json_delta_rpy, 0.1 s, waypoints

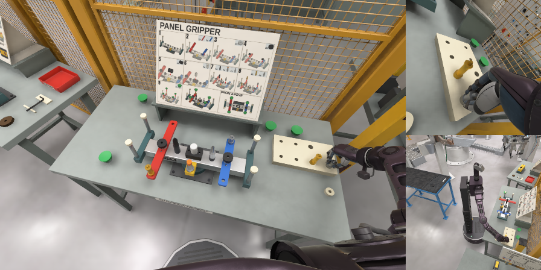R 377 -545 40, 0 0 -100, 95 31 0, 9, tips 13 21 104, 21 43 106, 6 43 105, -8 34 51, -18 33 47. Base. Head -8 55. Camera 122 -14 691, 57 -8 -82, -14 -99 0

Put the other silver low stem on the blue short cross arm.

{"arm": {"position": {"x": 0.1, "y": -0.3, "z": -0.4}, "rotation": {"roll": 0.2, "pitch": 0.0, "yaw": -0.5}, "grip": 0.00, "thumb": {"thumb_x": 1.0, "thumb_y": 9.0, "thumb_z": -2.2}, "index": {"index_x": -1.9, "index_y": -6.5, "index_z": -2.0}, "middle": {"middle_x": -0.2, "middle_y": -2.0, "middle_z": -0.8}, "ring": {"ring_x": -0.1, "ring_y": 0.1, "ring_z": -0.3}, "little": {"little_x": 1.0, "little_y": 0.0, "little_z": -1.4}}, "base": {"forward": -0.5, "left": -0.6, "turn_left": 0.0}, "head": {"pan": 0.1, "tilt": 0.0}}
